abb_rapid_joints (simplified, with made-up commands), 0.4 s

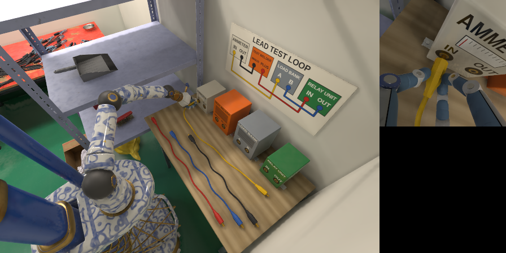R joints -66 70 -53 75 46 22 105, 676 338 861, 66 -2 -75, -1 -100 1, 10, tips 0 -29 145, 5 2 147, -5 2 147. Torso joints 529. Base. Camera 246 -379 1708, 29 54 -79, 85 -52 -5
MoveAbsJ [-66.1,70.3,-53.3,75.4,46.2,22.1,105.2], v10, fine, tool0;
g_MoveTo 10.2;
Set_thumb [0.0,-29.0,145.3];
Set_index [4.6,2.3,147.2];
Set_middle [-4.7,2.2,146.8];
Set_torso [528.5];
Set_base [0.0,0.0,0.0];

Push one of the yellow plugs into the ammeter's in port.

MoveAbsJ [-62.9,72.6,-53.8,69.7,46.0,24.0,106.3], v60, fine, tool0;
g_MoveTo 42.1;
Set_thumb [0.0,4.2,126.9];
Set_index [-35.7,-20.5,101.0];
Set_middle [35.2,-20.2,101.2];
Set_base [-0.3,0.0,0.0];
